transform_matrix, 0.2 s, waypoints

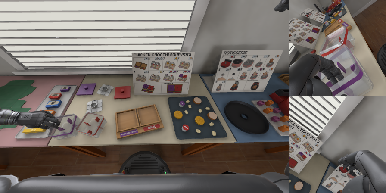R 389 -390 531, 0 0 -100, 100 0 0, 96, tips 15 -12 123, 21 106 124, 4 106 125, -13 107 122, -28 104 102. L 285 503 64, 4 -24 -97, -18 95 -24, 25, tips 15 -27 124, 24 -67 125, 6 -67 125, -10 -40 66, -22 -39 59. Base. Head -1 50. Camera 83 0 587, 62 -1 -79, -1 -100 0
right matrix: -0.001 1.000 -0.001 0.389 1.000 0.001 -0.002 -0.390 -0.002 -0.001 -1.000 0.531; gripper: 0.096; thumb: 0.015 -0.012 0.123; index: 0.021 0.106 0.124; middle: 0.004 0.106 0.125; ring: -0.013 0.107 0.122; little: -0.028 0.104 0.102
left matrix: -0.983 -0.176 0.044 0.285 -0.181 0.954 -0.240 0.503 0.000 -0.244 -0.970 0.064; gripper: 0.025; thumb: 0.015 -0.027 0.124; index: 0.024 -0.067 0.125; middle: 0.006 -0.067 0.125; ring: -0.010 -0.040 0.066; little: -0.022 -0.039 0.059
base: 0.000 0.000 0.000
head: -0.010 0.873

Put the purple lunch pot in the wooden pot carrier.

left matrix: -0.983 -0.176 0.044 0.285 -0.181 0.954 -0.239 0.503 0.000 -0.243 -0.970 0.064; gripper: 0.018; thumb: 0.015 -0.031 0.124; index: 0.024 -0.063 0.125; middle: 0.006 -0.063 0.125; little: -0.021 -0.039 0.059
